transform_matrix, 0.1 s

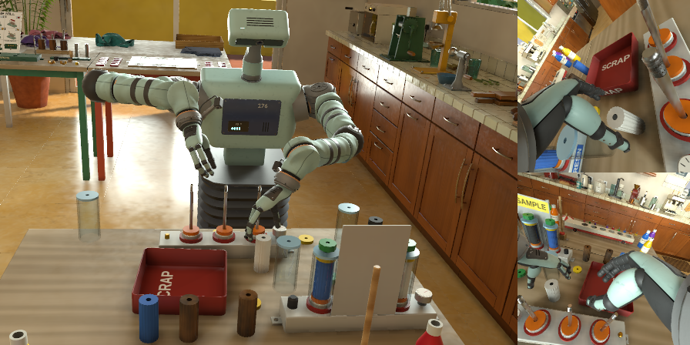R 595 -154 1041, 14 48 -86, 96 -28 0, 36, tips 13 15 105, 20 64 106, 6 63 105. L 667 -24 911, 0 0 -100, -59 81 0, 81, tips 13 8 104, 20 -88 105, 5 -89 105. Base. Camera 1814 -223 1518, -92 14 -37, 13 99 7
right matrix: 0.247 0.959 0.141 0.595 0.829 -0.284 0.481 -0.154 0.502 -0.001 -0.865 1.041; gripper: 0.036; thumb: 0.013 0.015 0.105; index: 0.020 0.064 0.106; middle: 0.006 0.063 0.105
left matrix: -0.809 -0.587 -0.001 0.667 -0.587 0.809 0.003 -0.024 -0.001 0.003 -1.000 0.911; gripper: 0.081; thumb: 0.013 0.008 0.104; index: 0.020 -0.088 0.105; middle: 0.005 -0.089 0.105
base: 0.000 0.000 0.000

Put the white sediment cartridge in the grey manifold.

right matrix: 0.249 0.958 0.142 0.595 0.828 -0.287 0.481 -0.154 0.502 -0.002 -0.865 1.040; index: 0.020 0.063 0.106
left matrix: -0.809 -0.587 -0.001 0.667 -0.587 0.809 0.002 -0.024 0.000 0.002 -1.000 0.904; gripper: 0.059; thumb: 0.013 -0.006 0.104; index: 0.020 -0.076 0.105; middle: 0.005 -0.076 0.105
